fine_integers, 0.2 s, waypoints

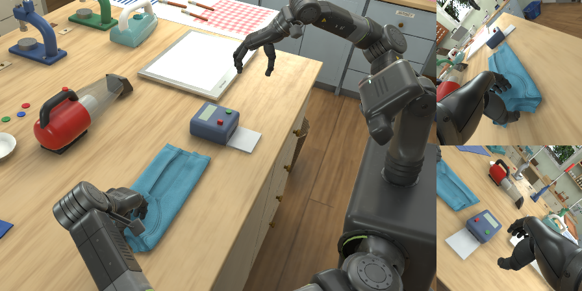R 481 -301 1072, 0 0 -100, 95 31 0, 65, tips 15 7 124, 21 87 126, 4 87 125, -12 88 122, -28 90 109. L 552 222 904, 0 -7 -100, -5 100 -7, 58, tips 15 -11 124, 21 -83 125, 4 -84 125, -12 -84 122, -27 -86 109. Camera 185 659 1649, 28 -70 -66, -90 -43 7
48061,-30115,107170,-18492,-25383,4,6548,1527,665,12429,2101,8732,12552,375,8695,12522,-1245,8788,12191,-2792,8983,10904,55162,22210,90402,-722,31364,-1077,5785,1474,-1054,12414,2093,-8321,12533,391,-8356,12537,-1235,-8396,12181,-2737,-8550,10902

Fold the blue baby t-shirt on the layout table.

47997,-30151,107139,-18492,-25383,4,6550,1531,655,12430,2097,8749,12552,378,8713,12525,-1241,8807,12191,-2781,8984,10912,55162,22210,89802,-723,31425,-1133,5781,1473,-1105,12460,2089,-8307,12559,417,-8337,12535,-1248,-8412,12155,-2732,-8570,10898
